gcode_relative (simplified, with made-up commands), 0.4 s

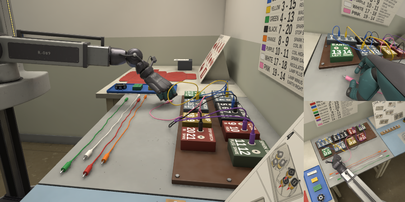R 704 181 19, 20 33 -92, 83 -56 -2, 6, tips 17 30 104, 18 66 105, 6 36 86, -9 32 79, -18 33 70. Base. Camera 829 -762 314, -19 93 -30, 98 20 -2

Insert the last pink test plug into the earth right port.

G91 G1 X-1.4 Y0.7 Z-22.5 A-1.6 B-0.5 C-1.0 S5.9
